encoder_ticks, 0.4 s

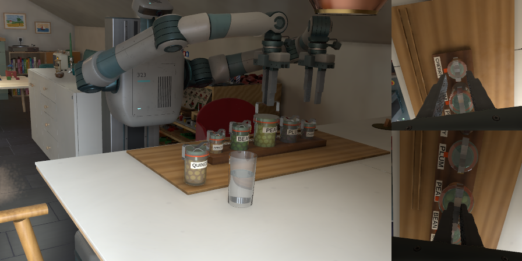R joints 115 -15 -91 60 -65 95 -15, 553 224 932, 0 0 -100, 100 1 0, 13. L joints 120 62 -99 98 107 -105 -52, 551 433 926, 0 0 -100, 100 2 0, 40. Torso joints 462. Base. Camera 1633 -708 1171, -83 50 -24, 51 86 3
3359,1874,1008,2726,1306,3131,1879,13,3417,2751,922,3164,3263,849,1461,40,462,0,0,2048

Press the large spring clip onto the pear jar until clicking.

3351,1877,1005,2737,1303,3122,1886,0,3417,2751,922,3164,3263,849,1461,40,461,0,0,2048
